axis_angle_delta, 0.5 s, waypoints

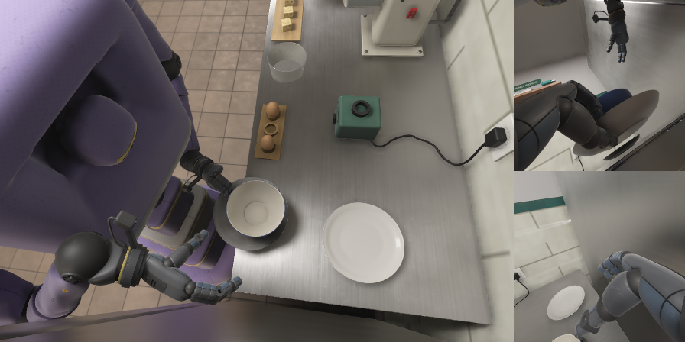R 412 -113 1185, 48 65 -59, 83 -56 5, 83, tips 17 -11 104, 26 92 107, 7 92 107. L 323 61 955, 92 -29 -24, -24 7 -97, 1, tips 19 -9 107, 26 -26 81, 7 -26 81. Camera 539 -118 1681, -22 34 -92, 93 36 -10

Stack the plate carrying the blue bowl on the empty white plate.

right position: 0.0 -0.1 0.0
left position: 0.6 0.1 0.6; rotation: -0.42 -0.90 0.08 0.8; gripper: 0.0; thumb: 0.4 -3.3 -0.6; index: 0.0 0.5 -0.8; middle: 0.0 0.6 -1.0
